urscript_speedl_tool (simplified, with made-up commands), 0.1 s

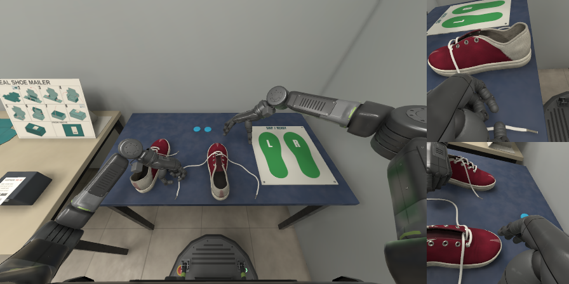R 105 456 424, -14 95 -27, -88 0 47, 96, tips 15 -12 123, 21 104 125, 4 106 125, -13 107 122, -28 101 104. L -154 556 259, 15 91 -38, -91 -2 -41, 6, tips 18 -32 106, 18 -62 108, 7 -43 74, -10 -40 66, -21 -39 60. Base. Head 0 46. Camera 602, 0 75 66, 100 0 0

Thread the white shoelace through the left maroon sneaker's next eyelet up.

right: speedl(in_tool([0.000, 0.000, 0.000, 0.00, 0.00, 0.00]), a=5)
right: rq_move(0)
right: set_thumb([0.000, 0.000, 0.000])
right: set_index([0.000, 0.000, 0.000])
right: set_middle([0.000, 0.000, 0.000])
right: set_ring([0.000, 0.000, 0.000])
right: set_little([0.000, 0.000, 0.000])
left: speedl(in_tool([0.000, 0.000, 0.037, -0.34, 0.01, 0.60]), a=5)
left: rq_move(241)
left: set_thumb([0.000, 0.000, 0.000])
left: set_index([0.000, 0.000, 0.000])
left: set_middle([0.000, 0.000, 0.000])
left: set_ring([0.000, 0.000, 0.000])
left: set_little([0.000, 0.000, 0.000])
set_base([0.000, 0.000, 0.00])
set_head([0.00, 0.00])
